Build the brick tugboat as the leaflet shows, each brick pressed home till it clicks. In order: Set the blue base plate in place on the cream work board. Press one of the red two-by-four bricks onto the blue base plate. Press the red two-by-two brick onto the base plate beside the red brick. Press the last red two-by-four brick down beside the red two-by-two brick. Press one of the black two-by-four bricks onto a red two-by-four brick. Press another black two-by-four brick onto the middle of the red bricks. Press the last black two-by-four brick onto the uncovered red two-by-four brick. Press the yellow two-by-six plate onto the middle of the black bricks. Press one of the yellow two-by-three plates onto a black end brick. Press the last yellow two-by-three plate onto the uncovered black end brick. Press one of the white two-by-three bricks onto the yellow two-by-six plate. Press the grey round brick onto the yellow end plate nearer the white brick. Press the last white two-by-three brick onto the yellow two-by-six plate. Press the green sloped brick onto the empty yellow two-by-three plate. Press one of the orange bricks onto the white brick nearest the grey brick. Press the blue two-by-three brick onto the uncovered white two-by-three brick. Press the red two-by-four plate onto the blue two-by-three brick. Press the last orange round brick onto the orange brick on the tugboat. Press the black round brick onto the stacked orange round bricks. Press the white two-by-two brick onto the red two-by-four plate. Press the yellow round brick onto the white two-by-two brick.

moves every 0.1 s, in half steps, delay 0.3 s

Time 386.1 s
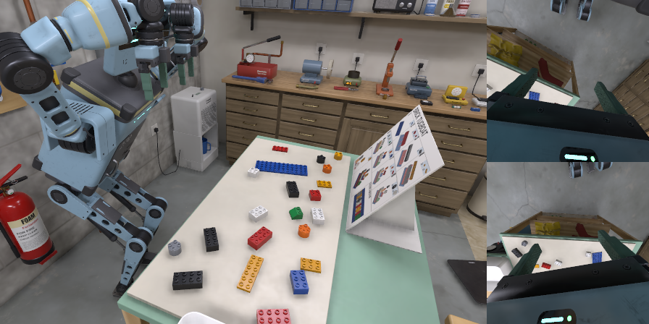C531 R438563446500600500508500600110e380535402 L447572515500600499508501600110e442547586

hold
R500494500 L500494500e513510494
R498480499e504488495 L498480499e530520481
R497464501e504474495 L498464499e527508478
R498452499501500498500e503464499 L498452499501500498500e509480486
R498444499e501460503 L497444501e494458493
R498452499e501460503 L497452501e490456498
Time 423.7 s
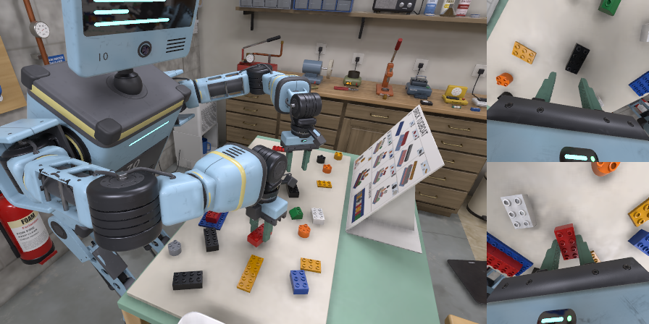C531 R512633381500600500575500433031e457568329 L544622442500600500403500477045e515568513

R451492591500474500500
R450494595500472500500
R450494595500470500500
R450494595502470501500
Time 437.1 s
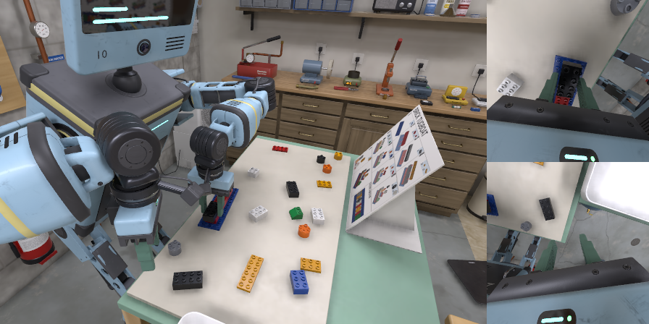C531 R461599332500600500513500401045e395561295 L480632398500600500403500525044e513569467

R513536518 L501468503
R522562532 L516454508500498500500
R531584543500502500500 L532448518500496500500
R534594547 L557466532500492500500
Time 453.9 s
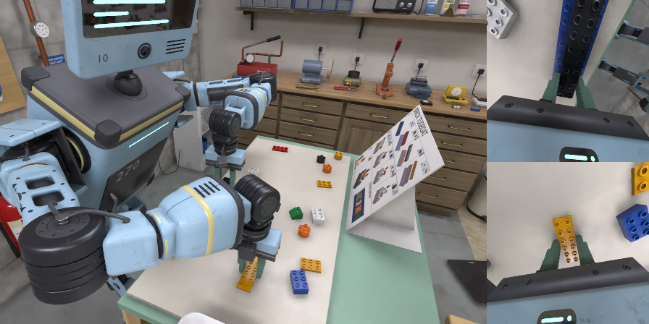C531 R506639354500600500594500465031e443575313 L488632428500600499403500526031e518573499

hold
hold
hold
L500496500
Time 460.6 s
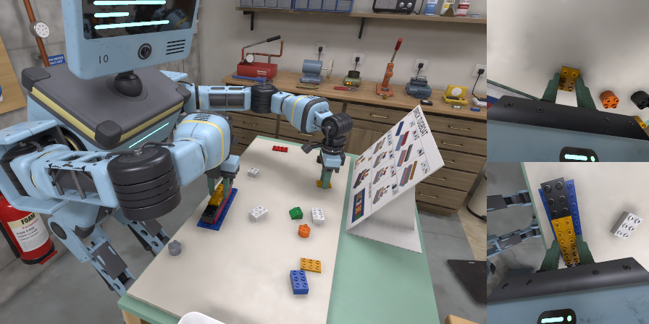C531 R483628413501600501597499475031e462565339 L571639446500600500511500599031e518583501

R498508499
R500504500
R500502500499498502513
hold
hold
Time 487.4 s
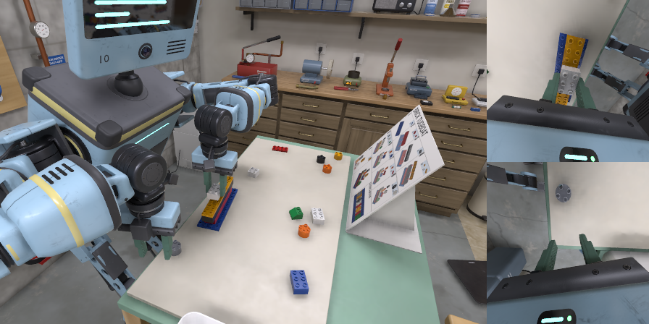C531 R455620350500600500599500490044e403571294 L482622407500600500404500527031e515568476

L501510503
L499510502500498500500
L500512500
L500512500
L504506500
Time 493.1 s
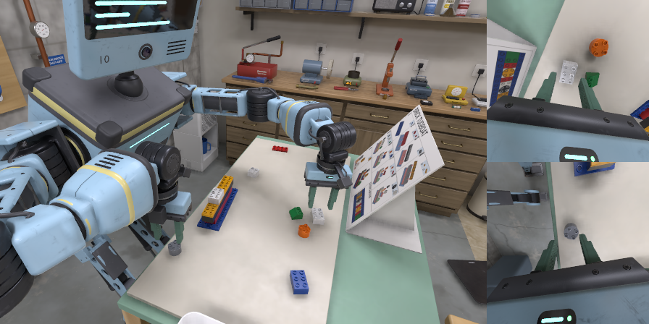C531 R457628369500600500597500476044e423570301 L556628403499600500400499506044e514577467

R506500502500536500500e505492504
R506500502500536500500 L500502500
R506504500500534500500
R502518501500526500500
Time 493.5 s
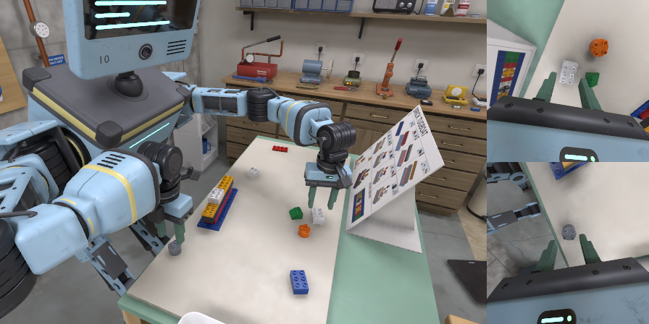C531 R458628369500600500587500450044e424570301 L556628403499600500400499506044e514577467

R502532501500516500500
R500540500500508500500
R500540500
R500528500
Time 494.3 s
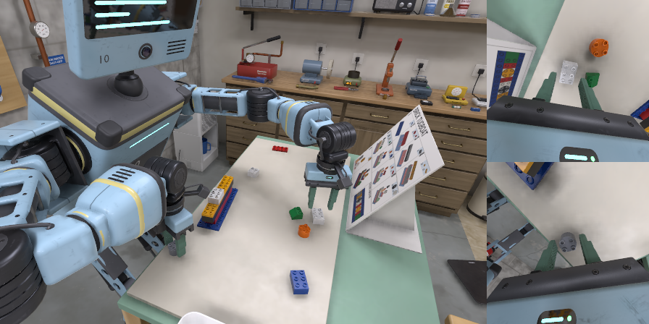C531 R459637369500600500572500430044e426575301 L556628403499600500400499506044e514577467

R500500500500500500460
R500500500500500500460
R500500500500500500460e501492503
hold
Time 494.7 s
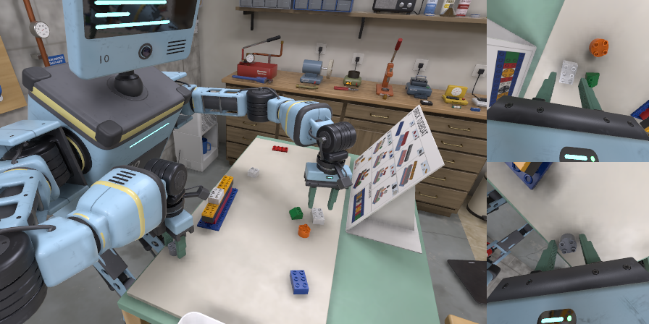C531 R459638370500600500572500431040e426575301 L556628403499600500400499506044e514577467

R502490501
R501474503500498500500
R510458512500492500500
R522448527500482500500
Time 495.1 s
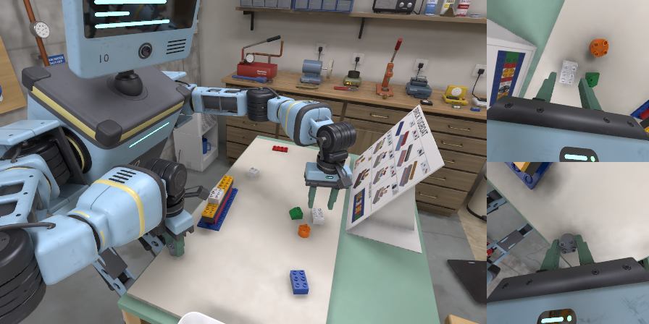C531 R459637370500600500572500431030e426574301 L556628403499600500400499506044e514577467

R536448541500474500500
R546456553500468500500
R551462559500464500500e565472550 L500500500
R552464560500462500500e562474553
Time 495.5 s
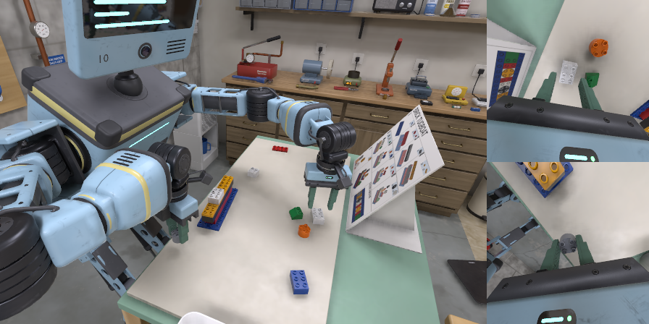C531 R464627375500600500580500440030e431568305 L556628403499600500400499506044e514577467

R549466557502464501500e555482552
R543474550502468501500e545490545
R531486537501476498500e532496533
R516498519501488498500e515498516
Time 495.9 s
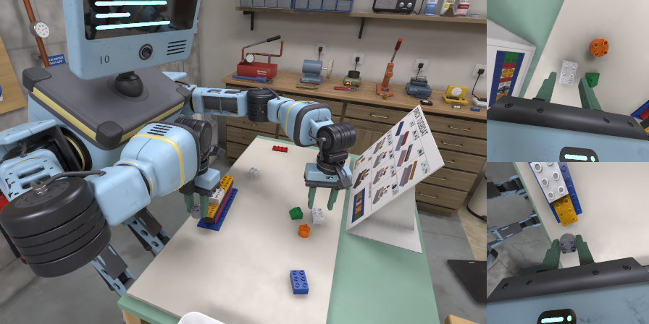C531 R474619388500600500593500464030e445563317 L556628403499600500400499506044e514577467

R506504507500496500500e505500504
hold
hold
hold
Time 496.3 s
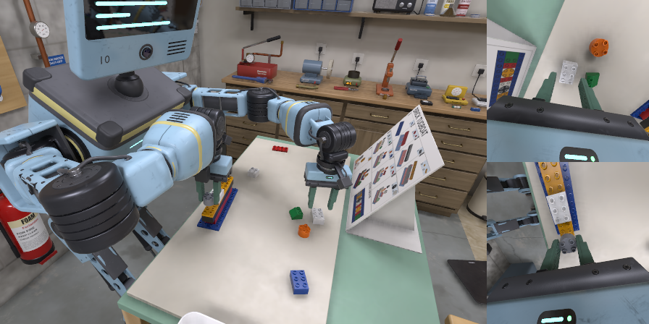C531 R479618393500600500597500475030e449562322 L556628403499600500400499506044e514577467

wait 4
R500512500 L499508502
R500524500500502500500 L499518502
R500528500 L501530503
R498522499 L499536502501500498500
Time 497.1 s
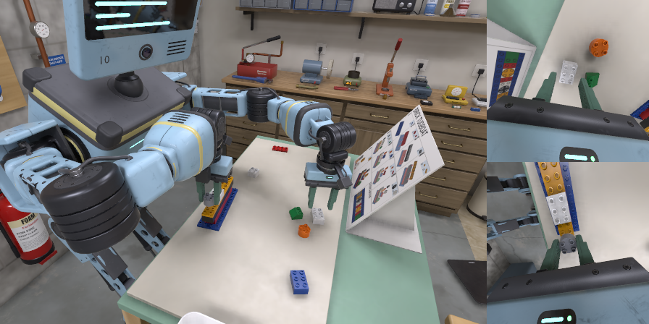C531 R479619393500600500597500475030e450563322 L556629403499600500400499506044e514577467

R500518500 L499536502
R500514500 L500528500500500500500
R497508501 L500518500
R495504502 L500510500500500500460
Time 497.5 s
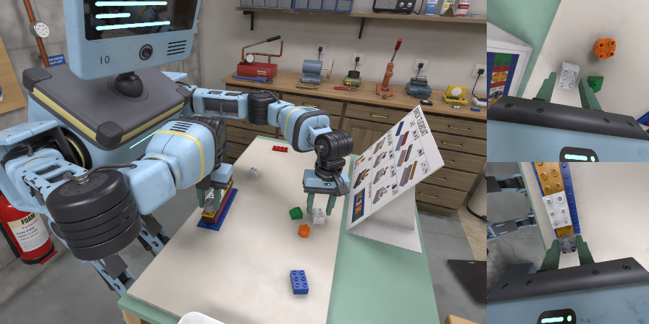C531 R479624393500600500596500474030e450566322 L556636403500600500400500506044e515581468

R496504499 L500504500500500500460
R502504494 L500500500500500500463
R501512496
R500522500
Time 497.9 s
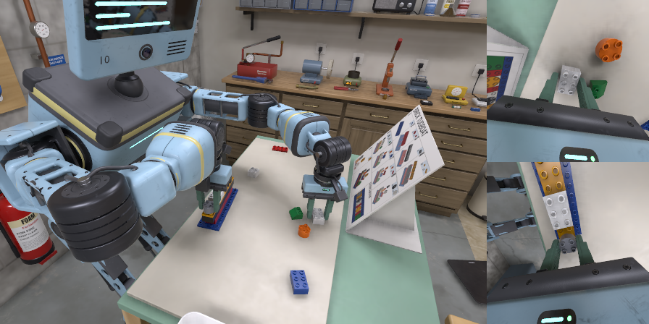C531 R478624393500600500596500474030e450566322 L556638403500600500400500506031e515582468

R500528500
R500530500
R500532500
hold
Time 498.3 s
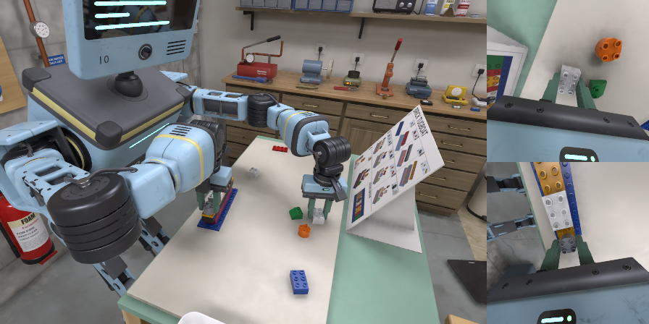C531 R478625393500600501596500474030e450567321 L556638403500600500400500506031e515582468

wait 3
L504500500
hold
L505502498
hold
L503502499
R500530500
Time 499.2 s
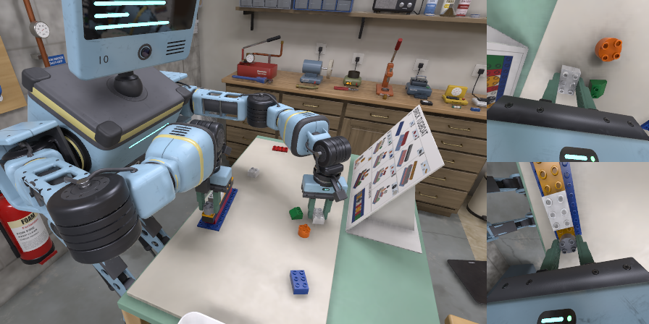C531 R478625393500600500596500474030e450567322 L556638404500600500400500506031e515582468

R500520500
R500510500
R500504500
R500502500500500500514
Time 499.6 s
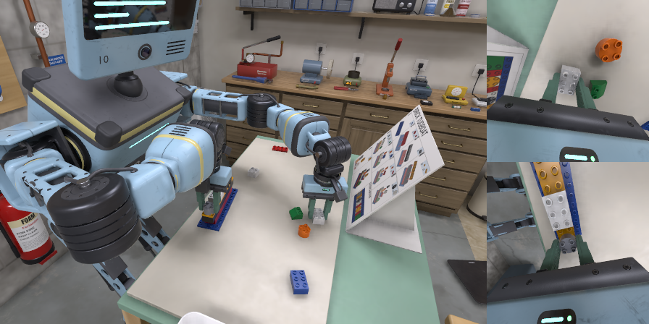C531 R478625393500600500596500474030e450567322 L556638403500600500400500506031e515582468

hold
hold
hold
R500496500
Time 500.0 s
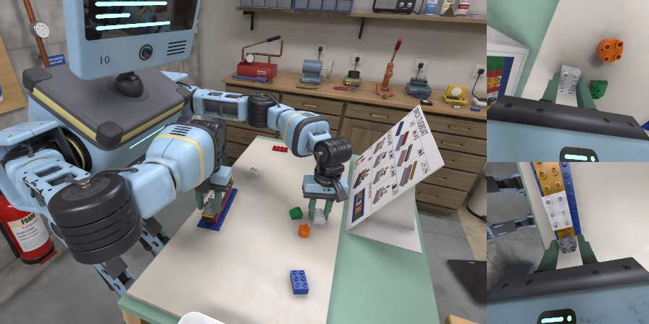C531 R478625393500600500596500474044e450567321 L556638403500600500400500506031e515582468

R500482500
R501464496
R507448481500494500500
R514440462500486500500e474472484 L500498500
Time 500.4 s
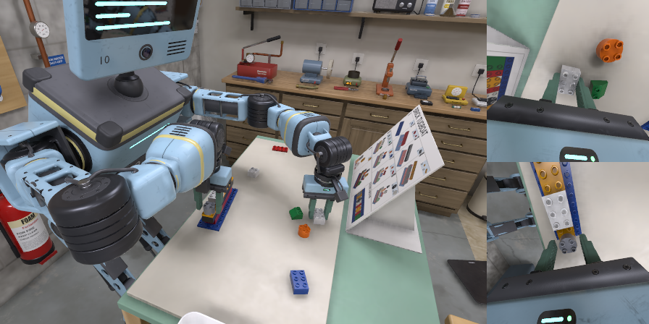C531 R478624393500600500596500474044e450566321 L556638403500600500400500506031e515582468

R524450436500476500500 L498484499
R529466415499468502500 L492468499
R534474404499464502500 L469460497500502500500
R536476402500464500500 L443458494500504500500
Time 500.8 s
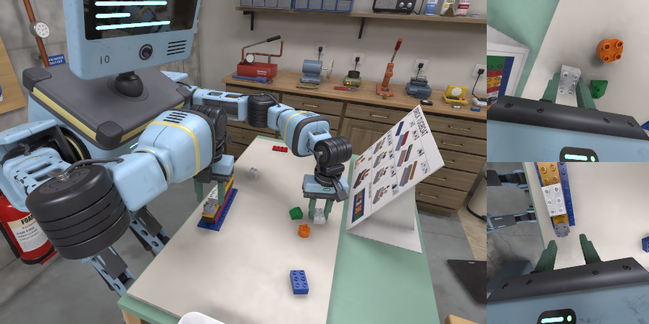C531 R481612385501600500599499484044e445562317 L556637403500600500400500506031e515581468

R534476404500464500500 L418464491500506500500
R534476404500464500500 L402476489501506503500
R535476404500464500500e476498485 L398482488501506503500
R535478404498464499500 L398482488500506500500
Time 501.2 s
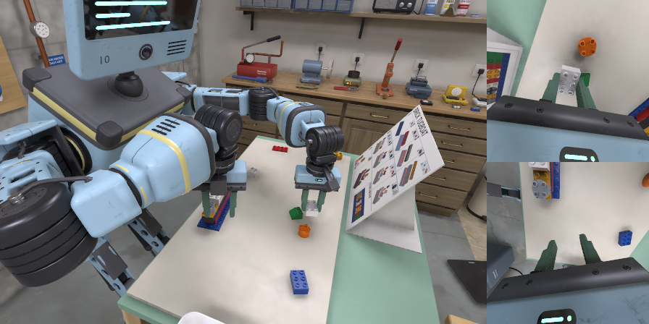C531 R489607364500600501599500510044e437565310 L545628402501600500400501509031e516576473

R534476404498464499500 L395482489500508500500e498482499
R532478409500466500500 L395482489499508502500e496478494
R526482429498472499500 L396482487501506503500e493480485
R517488453498480499500 L396482487501506503500e491484478
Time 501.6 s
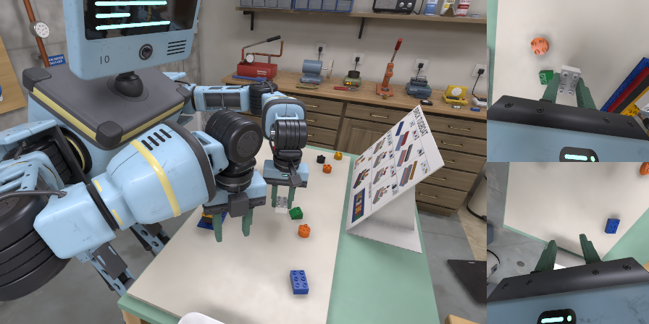C531 R497601343500600501593500536044e432565307 L523624399501600500401501514031e516573475

R508494477 L398480488500508500500e490488471
L396480487500508500500e487486465
L396486487500506500500e484486462
L398486488500506500500e481484459
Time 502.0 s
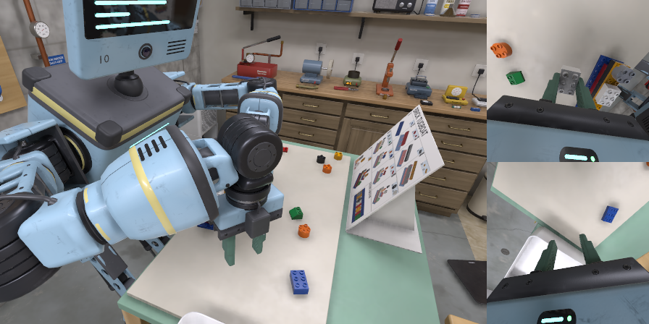C531 R501598332500600501587500550044e432564307 L500620395500600500402500519031e514569470

L408492489499506502500e481490459
L424500491501506503500e482492463
L455506494e489500477
L481508499e497506490
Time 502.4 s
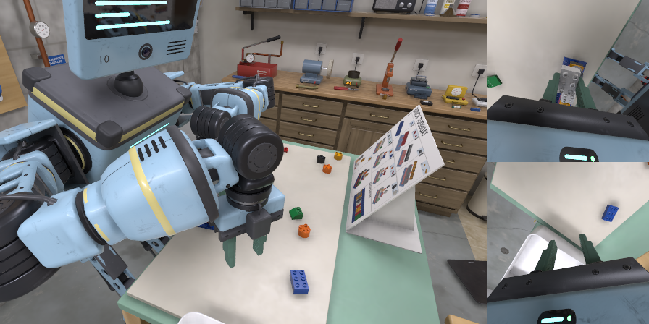C531 R501599332500600500587500550044e432565307 L478617392501600500403501524031e510566461

L496504500e500500500
hold
R500502500
L501498498
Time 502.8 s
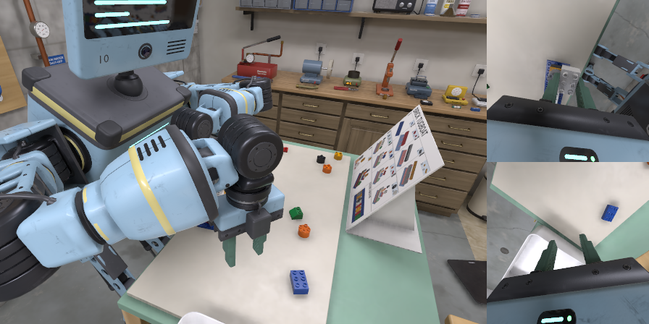C531 R501598332500600500587500550044e432564307 L472618391500600500403500525031e509566458

hold
hold
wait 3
L497500501
hold
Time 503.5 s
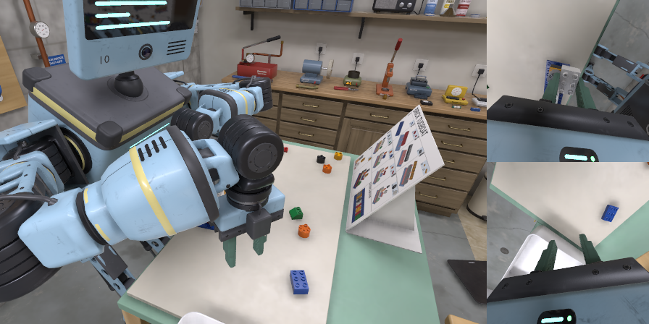C531 R501599332500600500587500550044e432565307 L472618391500600500403500525031e509566458

L498500499
hold
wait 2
B500504500
B501510500
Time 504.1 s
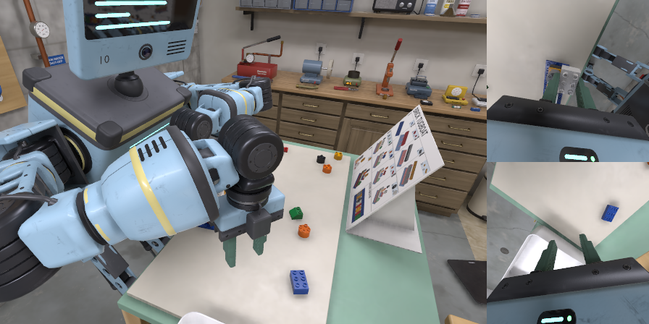C531 R501599332500600500587500550044e432565307 L472618391500600500403500525031e509566458

B502518500
L502500505498500499500 B502524500
B502529501
B503532501
B503533500
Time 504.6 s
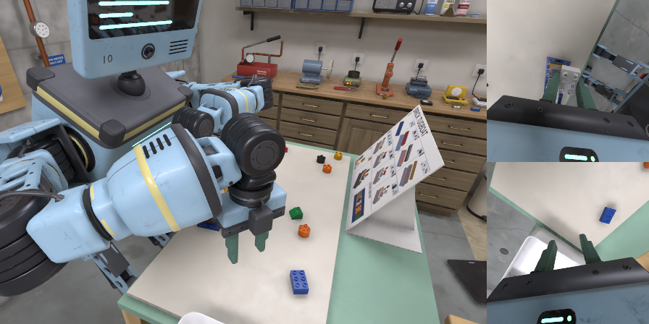C531 R503599336500600500587500550044e435565313 L474618396500600501403500525031e512566464

B503533500
B503531500
B502527501
B502521500
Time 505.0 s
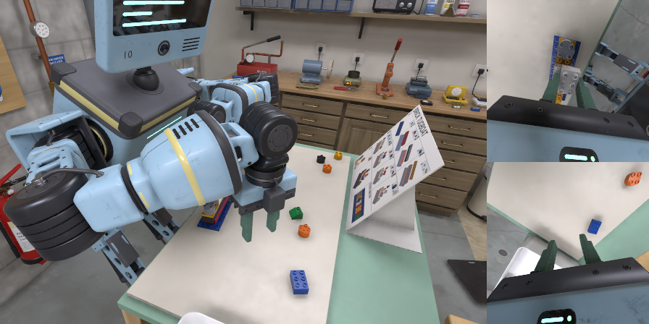C531 R510599349500600500587500550044e441565325 L480618409500600500403500525031e518566477

B501515500
B501508500
hold
hold
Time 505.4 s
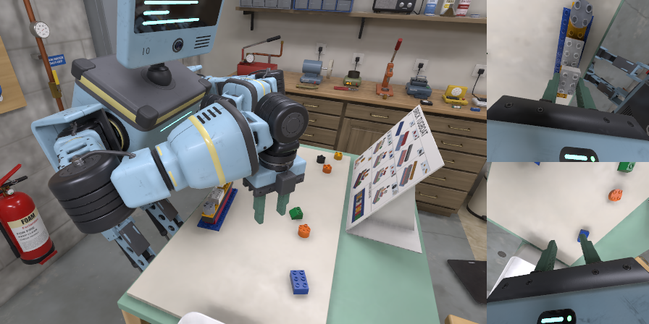C531 R515599360500600500587500550044e446565334 L485618419500600500403500525031e523566486

L499500497
hold
hold
hold
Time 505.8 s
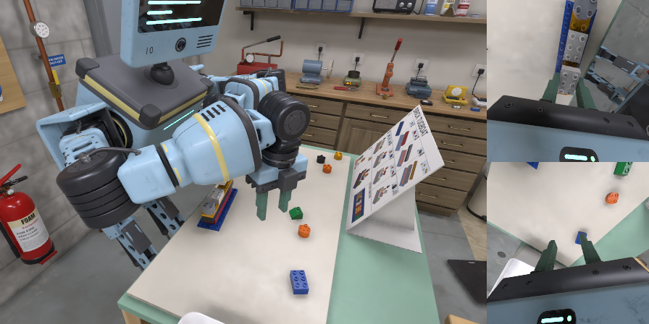C531 R515599360500600500587500550044e446565335 L486618419500600500403500525031e523566487

hold
hold
L500506500
L499512497500498500500
L499518497
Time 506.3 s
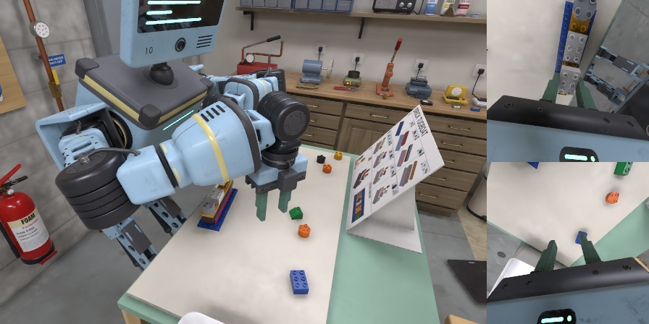C531 R515599360500600500587500550044e446565335 L486618419500600500403500525031e523566487

L500522496
L500518496
L499512497
L498510499
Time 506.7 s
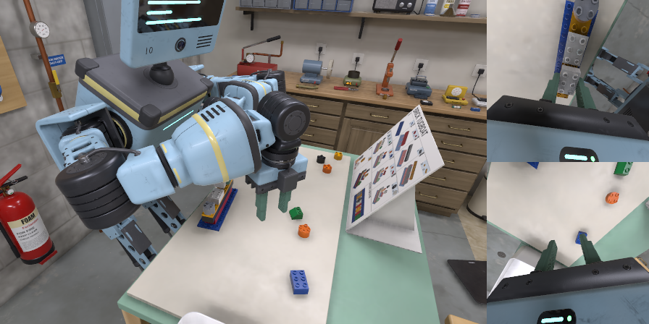C531 R515599360500600500587500550044e446565335 L485622419500600500403500524031e523568486

L500512500
L504508500
L505504498
L503504499
